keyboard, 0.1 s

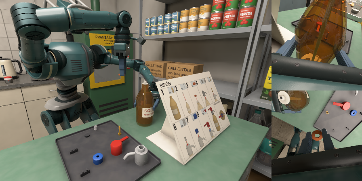R -56 102 604, -1 100 0, -12 0 -99, 27. L 47 284 654, -39 25 -88, -91 1 41, 92. Base. Camera 382, 0 29 96, 100 -1 0

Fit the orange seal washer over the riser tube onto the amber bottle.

R> d19 r11 w9 x27 L> x10
